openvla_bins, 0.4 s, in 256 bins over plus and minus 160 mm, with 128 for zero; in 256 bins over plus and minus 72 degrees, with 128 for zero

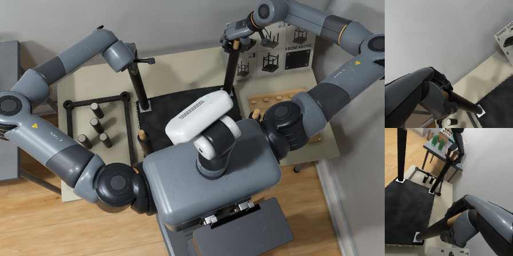R 155 -284 1262, 11 37 92, -97 -14 17, 30, tips 17 24 123, 26 71 125, 6 70 125, -14 64 121. L -205 -216 1237, 2 43 90, 15 89 -42, 29, tips 18 -25 123, 25 -68 124, 6 -72 125, -14 -65 121. Base. Camera 1550, 0 -34 -94

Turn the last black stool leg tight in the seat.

128 128 128 128 128 128 40 128 128 128 128 128 128 128 128 128 128 128 128 129 128 128 128 128 128 77 130 145 133 129 118 130 128 121 130 128 128 128 128 128 128
